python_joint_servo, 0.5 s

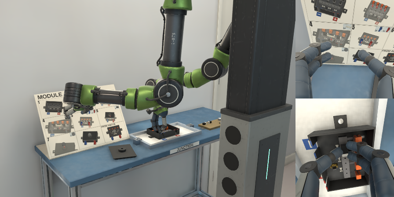R joints -21 18 58 13 -108 21, 476 -44 895, 10 2 -99, 99 0 10, 6, tips 0 -12 145, 12 11 146, -12 11 146. L joints 47 -5 97 64 -95 25, 500 402 1060, 82 -3 -58, -3 -100 0, 50, tips 0 34 146, 12 -33 146, -12 -33 147. Torso joints 845. Base. Camera -689 898 1434, 78 -58 -24, -60 -80 0
right.servo_j([-0.370, 0.313, 1.019, 0.227, -1.883, 0.367])
right.gripper.move(0.006)
right.move_thumb(0.000, -0.012, 0.145)
right.move_index(0.012, 0.011, 0.146)
right.move_middle(-0.012, 0.011, 0.146)
left.servo_j([0.820, -0.079, 1.697, 1.117, -1.662, 0.435])
left.gripper.move(0.050)
left.move_thumb(0.000, 0.034, 0.146)
left.move_index(0.012, -0.033, 0.146)
left.move_middle(-0.012, -0.033, 0.147)
torso.move(0.845)
base.move(0.000, 0.000, 0.000)

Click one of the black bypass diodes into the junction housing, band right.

right.servo_j([-0.369, 0.326, 0.974, 0.225, -1.852, 0.359])
right.gripper.move(0.000)
right.move_thumb(0.000, 0.008, 0.135)
right.move_index(0.012, -0.003, 0.140)
right.move_middle(-0.012, -0.004, 0.139)
left.servo_j([0.817, -0.076, 1.696, 1.116, -1.661, 0.439])
left.move_thumb(0.000, 0.035, 0.146)
left.move_index(0.012, -0.032, 0.147)
left.move_middle(-0.012, -0.032, 0.147)
